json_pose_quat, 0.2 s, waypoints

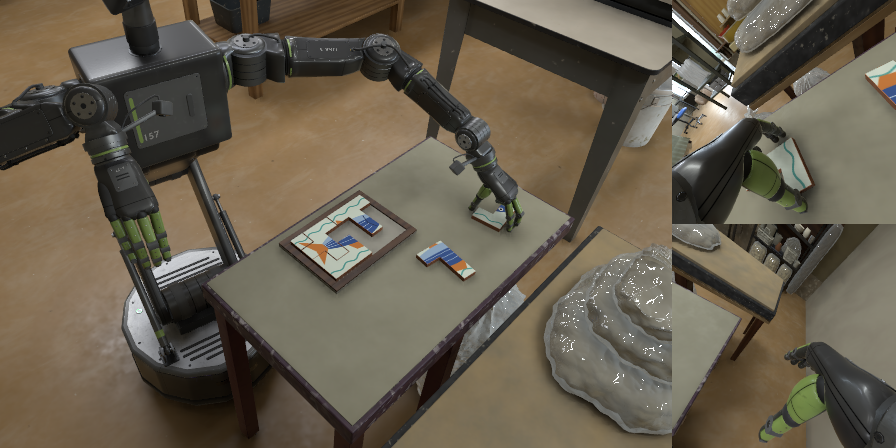R 448 -156 315, 0 0 -100, 100 0 0, 96, tips 15 -12 123, 21 106 124, 4 106 125, -13 107 122, -28 104 102. L 520 638 17, 0 1 -100, -94 -34 -1, 93, tips 15 8 124, 24 -101 125, 6 -100 125, -10 -40 66, -21 -39 60. Base. Camera 1149 -254 1006, -58 39 -71, 53 85 3
{"right": {"position": [0.448, -0.156, 0.315], "rotation": [0.000, -0.707, -0.707, 0.002], "gripper": 0.096, "thumb": [0.015, -0.012, 0.123], "index": [0.021, 0.106, 0.124], "middle": [0.004, 0.106, 0.125], "ring": [-0.013, 0.107, 0.122], "little": [-0.028, 0.104, 0.102]}, "left": {"position": [0.520, 0.638, 0.017], "rotation": [0.004, -0.819, 0.573, 0.001], "gripper": 0.093, "thumb": [0.015, 0.008, 0.124], "index": [0.024, -0.101, 0.125], "middle": [0.006, -0.100, 0.125], "ring": [-0.010, -0.040, 0.066], "little": [-0.021, -0.039, 0.060]}, "base": [0.000, 0.000, 0.000]}

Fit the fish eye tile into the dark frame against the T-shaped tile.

{"right": {"rotation": [0.000, -0.707, -0.707, 0.001]}, "left": {"rotation": [-0.001, -0.821, 0.571, 0.003], "index": [0.024, -0.100, 0.126], "middle": [0.006, -0.101, 0.125], "ring": [-0.010, -0.040, 0.065], "little": [-0.021, -0.040, 0.059]}, "base": [0.000, 0.000, 0.001]}
